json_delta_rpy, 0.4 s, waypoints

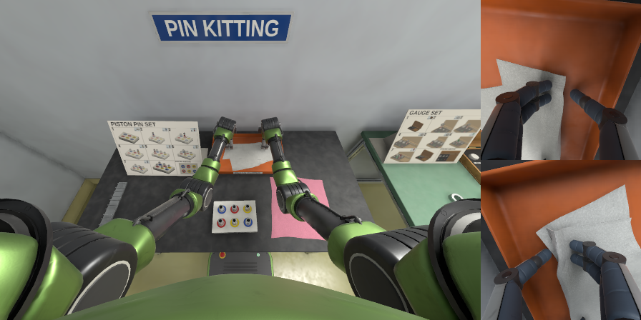R 711 -145 887, 0 0 -100, -100 7 0, 28, tips 0 -23 145, 12 22 147, -12 22 146. L 710 63 885, 0 0 -100, 100 0 0, 27, tips 0 23 146, 12 -21 147, -12 -21 147. Base. Head 0 57. Camera 105 0 1655, 54 0 -84, 0 -100 0

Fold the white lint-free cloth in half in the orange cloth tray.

{"right": {"position": {"x": 20.4, "y": -0.2, "z": 3.1}, "rotation": {"roll": 0.0, "pitch": -0.1, "yaw": 0.0}, "grip": 0.23, "thumb": {"thumb_x": 0.0, "thumb_y": -0.3, "thumb_z": -0.1}, "index": {"index_x": 0.0, "index_y": 0.7, "index_z": 0.0}, "middle": {"middle_x": 0.0, "middle_y": 0.5, "middle_z": -0.2}}, "left": {"position": {"x": 20.1, "y": 0.5, "z": 2.7}, "rotation": {"roll": 0.0, "pitch": -0.1, "yaw": 0.0}, "grip": 0.22, "thumb": {"thumb_x": 0.0, "thumb_y": 0.6, "thumb_z": -0.2}, "index": {"index_x": 0.0, "index_y": -0.9, "index_z": 0.2}, "middle": {"middle_x": 0.0, "middle_y": -0.2, "middle_z": -0.1}}, "base": {"forward": 0.0, "left": 0.1, "turn_left": 0.0}}
